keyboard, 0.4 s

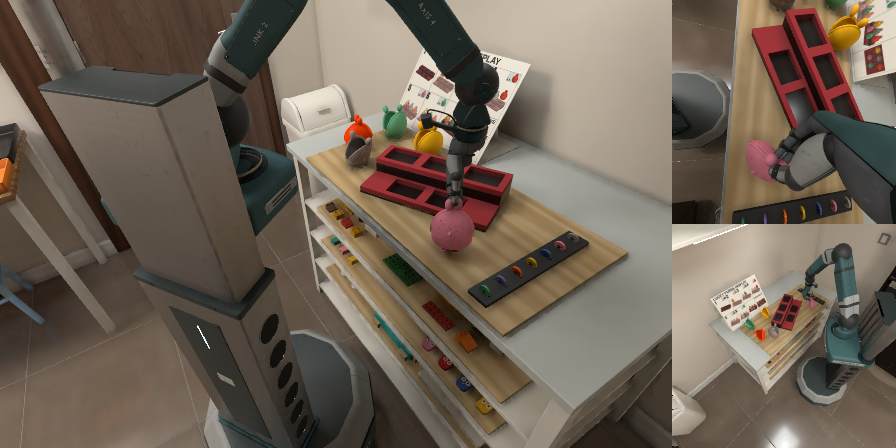R 210 503 664, -11 80 -59, 15 60 78, 10, tips 16 34 123, 21 57 124, 4 59 125. Base. Camera 1440, -6 63 77, 100 9 0

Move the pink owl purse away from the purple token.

> a3 f14 w6 e4 x10
